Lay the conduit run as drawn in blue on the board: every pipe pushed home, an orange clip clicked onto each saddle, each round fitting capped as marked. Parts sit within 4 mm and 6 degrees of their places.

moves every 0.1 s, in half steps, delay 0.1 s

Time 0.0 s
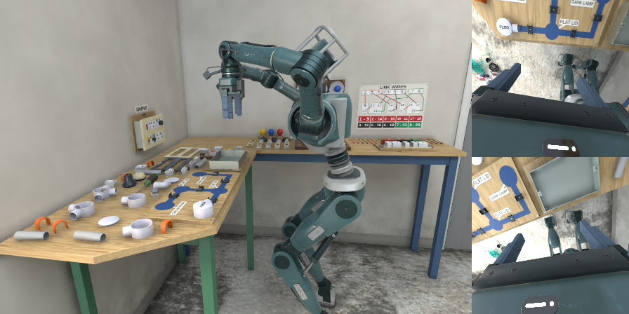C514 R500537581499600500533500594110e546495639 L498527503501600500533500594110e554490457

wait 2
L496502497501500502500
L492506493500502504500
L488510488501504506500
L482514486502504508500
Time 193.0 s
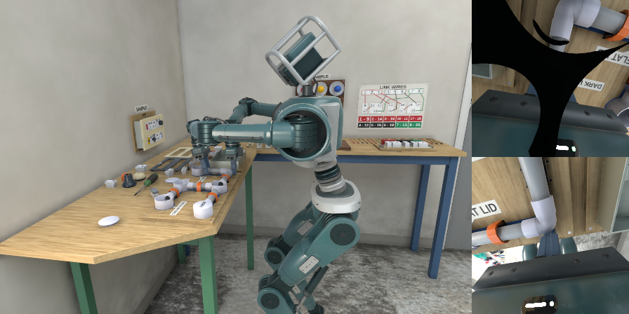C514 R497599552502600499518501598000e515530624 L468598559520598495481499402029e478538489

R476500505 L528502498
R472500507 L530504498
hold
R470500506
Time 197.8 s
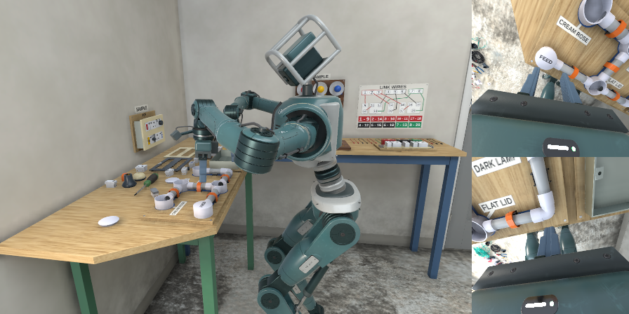C514 R497583552500600499519501598000e517521624 L474570457492600500506500600042e519533393

L508488420499568498500
L505492442498552496500
L503496465497534499500
L501498484
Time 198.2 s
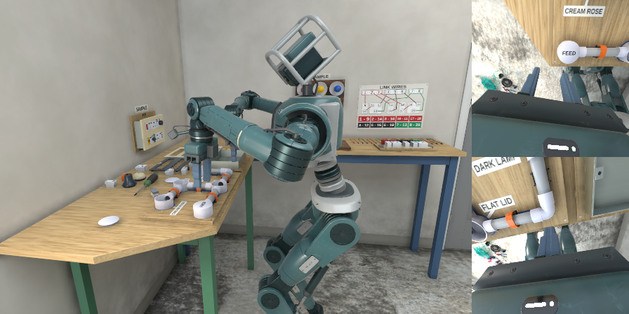C514 R497583552500600499519501598000e517521624 L475568442495600503547500588042e530535389

L499500494500504500500
hold
L500500500
B501500501
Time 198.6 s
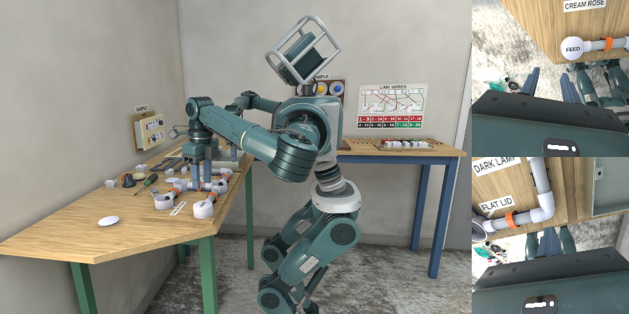C514 R497583552500600499519501598000e517521624 L475568441495600503551500586042e531535389

L501500502 B508502510
B522506526
B537511543
L495504498499500498500 B548515555
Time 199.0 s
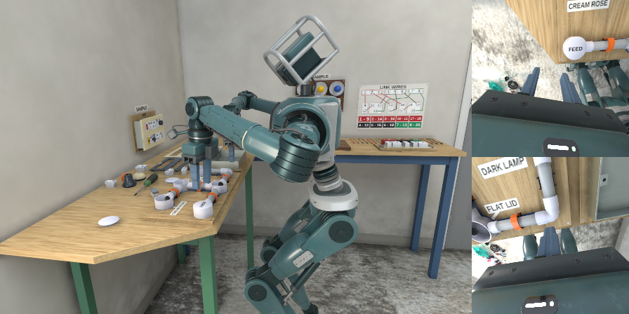C514 R490583547499600499513501599000e501521619 L474567436494600502547501588042e531535385

B552516560
B551516560
B545513553
B533510539
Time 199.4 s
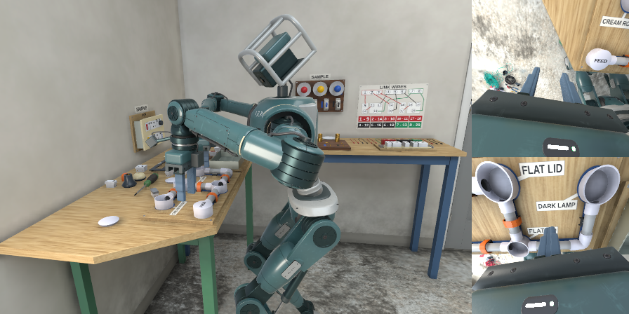C514 R462583528500600499496501600000e462521602 L466568416495600501530501595042e532535377

B518505521
hold
hold
hold
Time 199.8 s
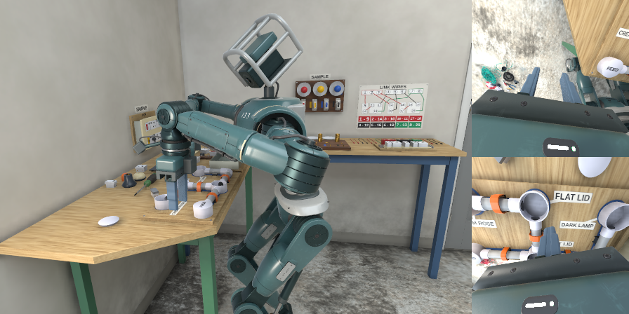C514 R455583522500600499490501600000e454521597 L465568409495600501525501597042e532535375

hold
hold
hold
R484500508501502502540
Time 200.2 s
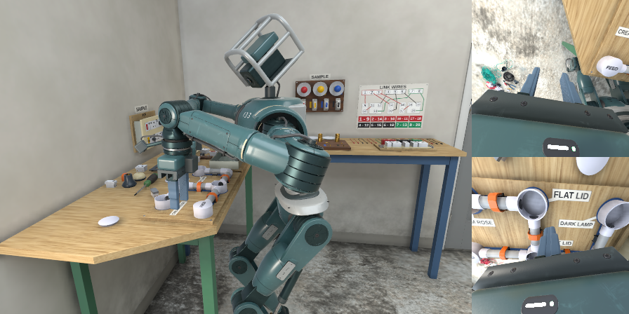C514 R455583522500600499490501600000e454521597 L465568410494600500525501597042e532535375

R461500517499504503540
R431500527498508505540
R408500539499510507540
R397500544502510508532
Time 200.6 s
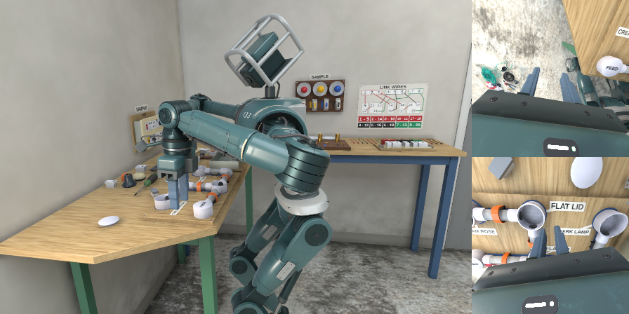C514 R444583526497600498495501600025e456523602 L465568410494600500525501597042e532535375

R396500542500510509500
R394500543501512511500e504502509
R394500543501512511500e502500504
R394498543501510511500e499500498
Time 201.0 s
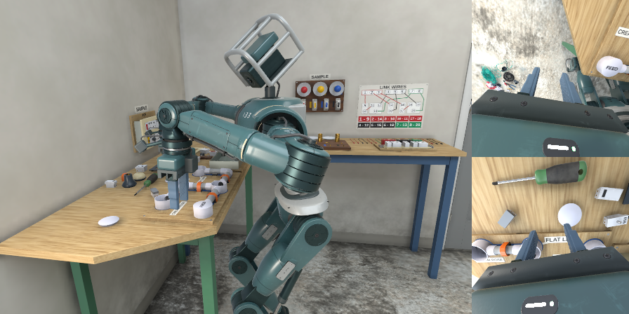C514 R421583536491600500503501600053e457524604 L465568410494600500525501597042e532535375

R394500543501510511500
R394498543501512511500
R394498543503512510500
R393500541503510510500
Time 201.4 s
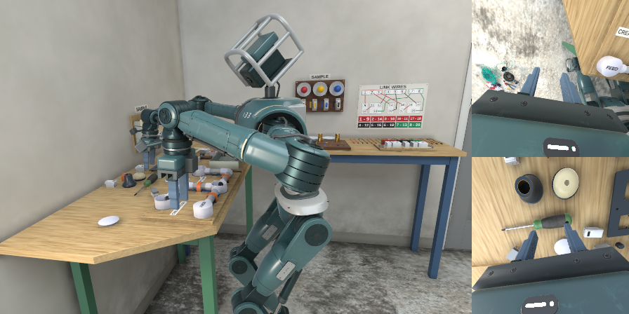C514 R398583545484599501511500599053e455525601 L465568410494600500525501597042e532535375

R393500541501510511500
R397502539501510511500
R408506536502510508500
R436514524501508506500
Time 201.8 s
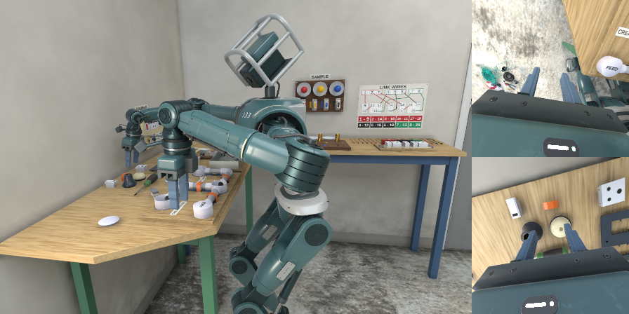C514 R376583554478597504519500598053e450528592 L465568410494600500525501597042e532535375

R467520510
R487514502
hold
hold
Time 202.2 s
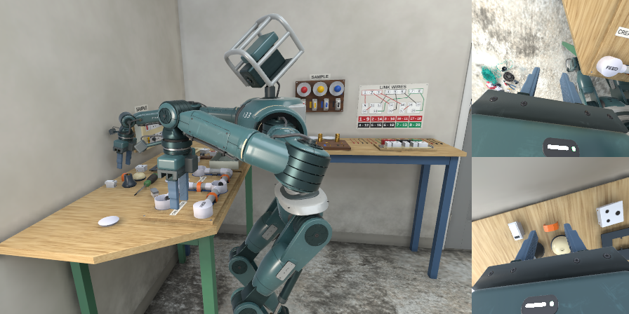C514 R369586557476597505521500598053e449530588 L465568410494600500525501597042e532535375

hold
hold
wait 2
R500514500
R500530500
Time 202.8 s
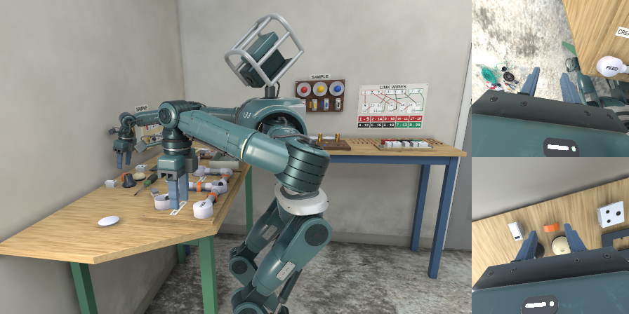C514 R369587557475597505521500598053e449531589 L465568410494600500525501597042e532535375

R500550500
R499558498
R501550497501498502500
R500532500
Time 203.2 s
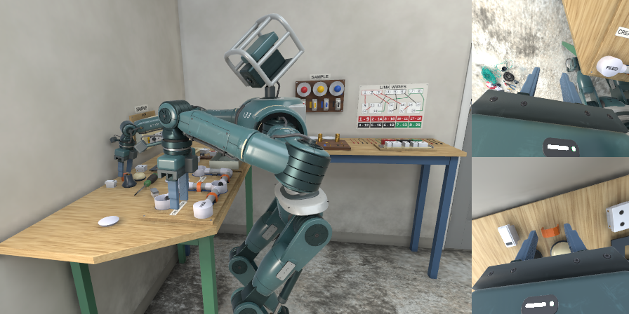C514 R369598557475597505521500598053e449536588 L465568410494600500525501597042e532535375

R500514500500500500500
R500504500
hold
R500500500500500500460
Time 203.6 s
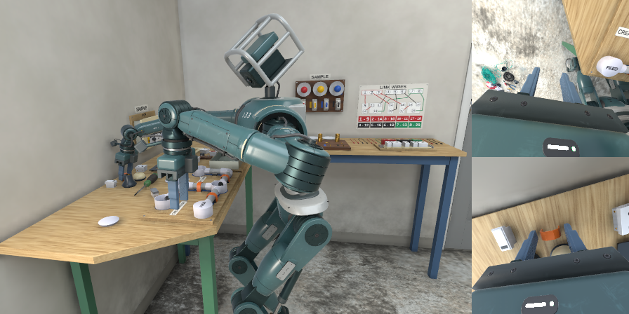C514 R369600557475597505521500598053e449537588 L465568410494600500525501597042e532535375

R500500500500500500460
R500500500500500500460
R500500500500500500460
hold
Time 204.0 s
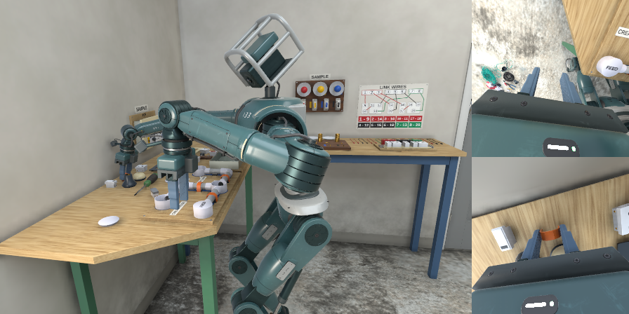C514 R369600557475597505521500598036e449537588 L465568410494600500525501597042e532535375

hold
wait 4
R500484500
R503462501500502500500
R513434500500512500500
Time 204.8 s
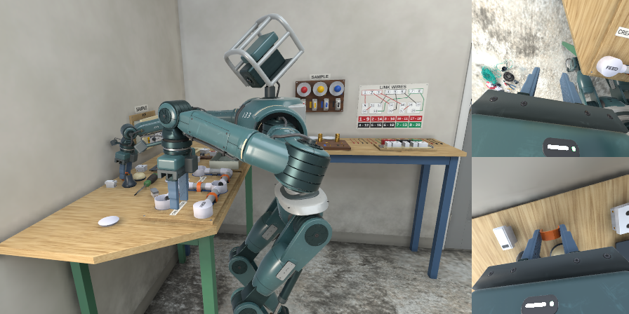C514 R369596557475597505521500598036e449535589 L465568410494600500525501597042e532535375

R530420503500528500500
R555434504500548500500
R578460504502566499500e521458539
R589482503502574499500
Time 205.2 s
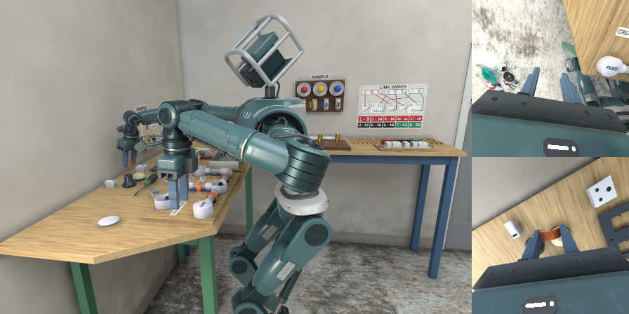C514 R380583557478597513552500585036e452526596 L465568410494600500525501597042e532535375

R590492503501576497500
R590500503499576498500
R590502503500576500500
R590502503500576500500
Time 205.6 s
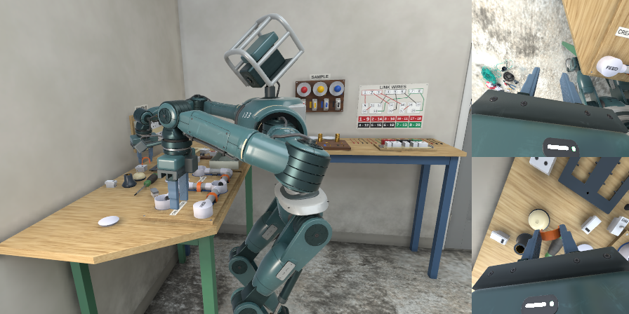C514 R400582558488597522590501545036e456523602 L465568410495600501525501597042e532535375

R590500503499576498500
R589500501499576498500
R591502500499576498500e516494523
R592502497499576498500e519490526
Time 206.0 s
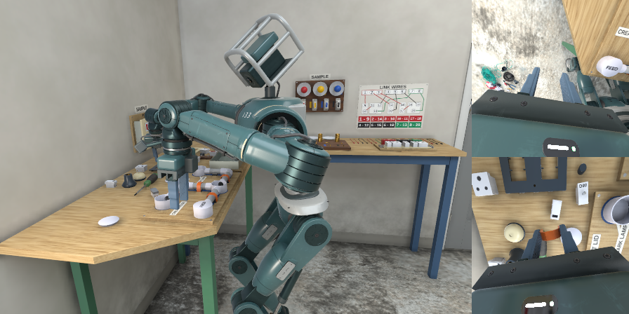C514 R419582558502597524600501490036e459522608 L465568410495600501525501597042e532535375

R592502497499576498500e521496530
R592502497499578498500
R589502496499576498500
R588500497500576500500
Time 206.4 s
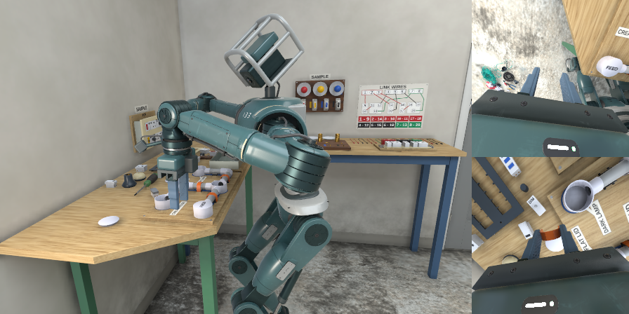C514 R439582558515597519579500438036e464521615 L465568410494600501525501597042e532535375

R589500496500576500500
R589502495500576500500
R589502495500576500500
R587502495499576498500e546498540
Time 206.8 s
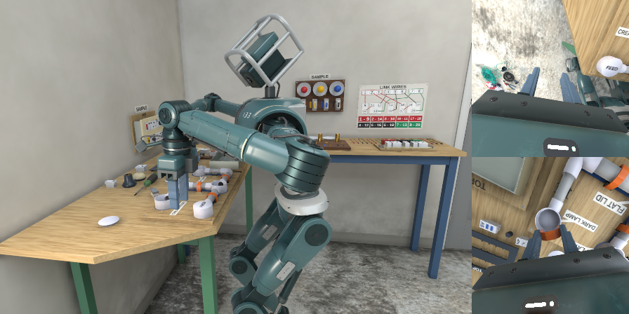C514 R458582557522597508534500406036e472523623 L465568410494600501525501597042e532535375

R582506495499574498500
R572522496500566500500
R558536496500554500500
R535540499500532500500
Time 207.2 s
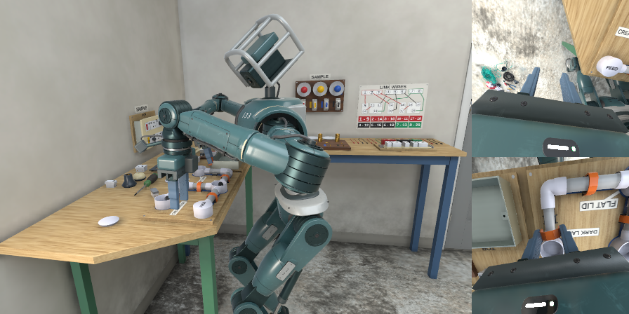C514 R474587556523597496486499401036e481525631 L465568410494600501525501597042e532535375

R511534499
R500520500
hold
hold
